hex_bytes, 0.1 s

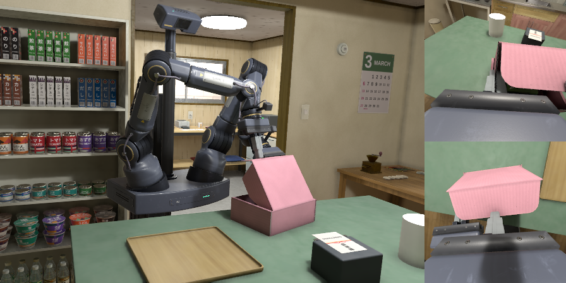R 166 213 1199, 21 94 -27, -79 0 -61, 0. L 268 279 1224, 56 49 -67, -77 -1 -64, 2. Base. Camera 417, 1 14 99, 100 -4 0

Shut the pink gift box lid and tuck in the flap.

800800800800800800FFF7FC7FC7FD8048087FFD58800800800
